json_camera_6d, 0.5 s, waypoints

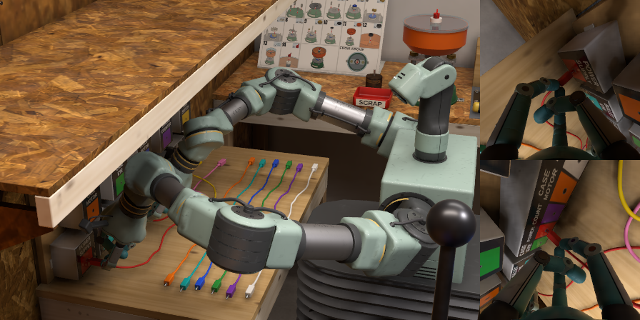R -209 121 1671, -56 74 38, 79 62 -4, 13, tips 0 28 101, 7 4 145, -7 3 144. L -270 198 1496, -45 72 53, -82 -57 8, 15, tips 0 -28 101, 7 -5 144, -7 -4 143. Base. Camera 846, -1 -91 -42
{"right": {"position": [-0.209, 0.121, 1.671], "rotation": [0.265, -0.273, 0.925, 0.787, 0.615, -0.044], "gripper": 0.013, "thumb": [0.000, 0.028, 0.101], "index": [0.007, 0.004, 0.145], "middle": [-0.007, 0.003, 0.144]}, "left": {"position": [-0.270, 0.198, 1.496], "rotation": [-0.356, 0.404, -0.843, -0.821, -0.565, 0.076], "gripper": 0.015, "thumb": [0.000, -0.028, 0.101], "index": [0.007, -0.005, 0.144], "middle": [-0.007, -0.004, 0.143]}, "base": [0.000, 0.000, 0.000]}

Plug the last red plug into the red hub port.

{"right": {"position": [-0.213, 0.118, 1.672], "rotation": [0.264, -0.273, 0.925, 0.786, 0.617, -0.042], "gripper": 0.000, "thumb": [0.000, 0.028, 0.102], "index": [-0.002, 0.001, 0.141], "middle": [0.002, 0.000, 0.138]}, "left": {"position": [-0.274, 0.196, 1.495], "rotation": [-0.354, 0.404, -0.843, -0.821, -0.565, 0.074], "gripper": 0.000, "thumb": [0.000, -0.028, 0.100], "index": [0.001, -0.004, 0.140], "middle": [0.001, -0.002, 0.139]}, "base": [0.000, 0.000, 0.000]}
